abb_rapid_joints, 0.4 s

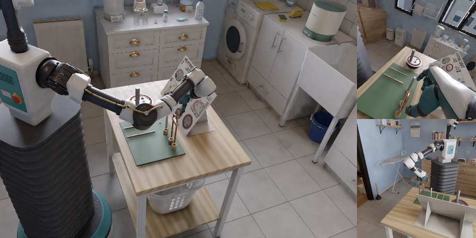R joints 26 65 74 100 -102 -48, 388 -508 263, -23 20 -95, 65 76 0, 49, tips 15 3 124, 15 90 125, 7 44 74, -10 40 66, -21 39 59. Torso joints 428. Base. Camera -731 -965 1233, 70 28 -65, 44 -89 9
MoveAbsJ [26.1,64.5,73.9,100.1,-101.5,-47.7], vmax, fine, tool0;
g_MoveTo 48.9;
Set_thumb [14.8,3.1,124.4];
Set_index [15.0,90.3,125.4];
Set_middle [6.5,43.8,74.2];
Set_ring [-9.9,40.1,65.9];
Set_little [-21.4,39.4,59.5];
Set_torso [428.5];
Set_base [0.0,0.0,0.0];

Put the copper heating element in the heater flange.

MoveAbsJ [21.0,67.0,73.3,104.0,-99.3,-49.1], vmax, fine, tool0;
Set_thumb [14.8,3.3,124.3];
Set_index [15.0,90.5,125.4];
Set_middle [6.5,43.8,74.4];
Set_ring [-9.9,40.1,65.7];
Set_little [-21.2,39.5,59.5];
